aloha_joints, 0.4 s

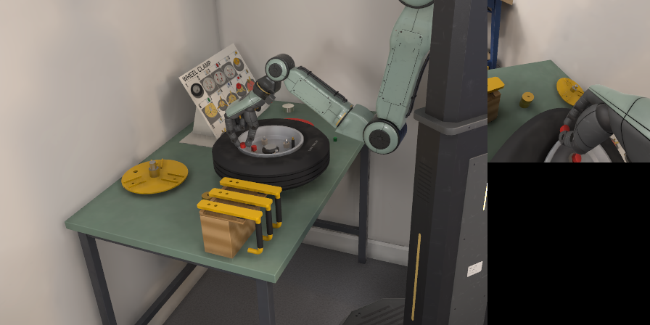R joints -37 5 118 9 -87 -12, 446 335 907, 0 1 -100, 63 78 1, 4, tips 20 39 148, 22 70 150, 8 54 76, -13 52 67. Torso joints 669. Base. Camera -956 907 1647, 82 -33 -47, -42 -91 -8
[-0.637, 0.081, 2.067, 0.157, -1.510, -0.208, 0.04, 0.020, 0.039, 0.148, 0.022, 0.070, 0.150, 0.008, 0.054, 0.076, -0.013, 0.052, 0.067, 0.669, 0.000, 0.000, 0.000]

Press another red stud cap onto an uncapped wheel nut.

[-0.437, -0.057, 2.214, 0.242, -1.551, -0.337, 0.00, 0.021, 0.049, 0.146, 0.023, 0.060, 0.147, 0.008, 0.053, 0.077, -0.013, 0.051, 0.067, 0.669, 0.000, 0.000, 0.000]
